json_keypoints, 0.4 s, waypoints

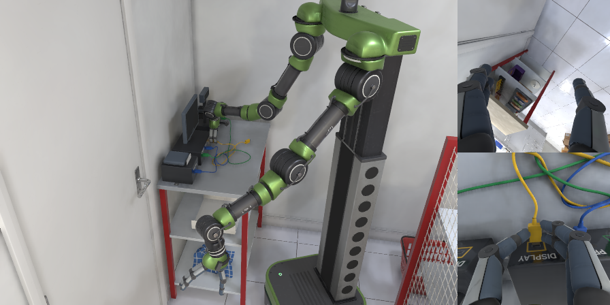R 418 -611 914, 1 4 -100, 41 91 4, 14, tips 0 -14 143, 12 18 146, -12 17 146. L 688 442 951, 45 16 -88, -89 4 -45, 126, tips 0 75 145, 12 -74 147, -12 -74 147. Base. Camera 838 1429 2116, -20 -83 -53, -97 24 0
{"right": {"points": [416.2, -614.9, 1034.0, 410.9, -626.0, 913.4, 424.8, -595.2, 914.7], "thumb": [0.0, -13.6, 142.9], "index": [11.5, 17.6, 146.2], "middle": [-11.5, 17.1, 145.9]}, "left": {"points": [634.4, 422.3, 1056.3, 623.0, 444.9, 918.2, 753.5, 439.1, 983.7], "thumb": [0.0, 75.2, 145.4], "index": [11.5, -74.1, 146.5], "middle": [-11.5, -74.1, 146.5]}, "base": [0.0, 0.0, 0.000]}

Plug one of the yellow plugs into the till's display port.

{"right": {"points": [426.0, -619.7, 1034.2, 424.3, -624.9, 913.9, 432.6, -606.2, 914.7], "thumb": [0.0, 20.2, 122.2], "index": [11.5, -18.1, 125.4], "middle": [-11.5, -18.7, 125.0]}, "left": {"points": [634.1, 422.1, 1056.3, 622.7, 444.8, 918.2, 753.2, 439.0, 983.7]}, "base": [-0.1, -0.1, 0.000]}
